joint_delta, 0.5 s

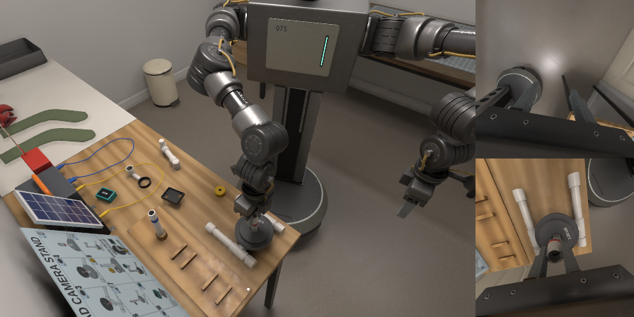R joints 97 -9 -117 55 -70 21 90, 605 -13 887, 0 -1 -100, -91 41 0, 27. L joints 117 49 -127 112 -69 10 41, 480 374 944, 0 0 -100, 95 -31 0, 60. Torso joints 717. Base. Camera 1012 90 1587, -64 -23 -73, -31 95 -2

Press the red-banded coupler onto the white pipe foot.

R495496500497503496502473 B500500500
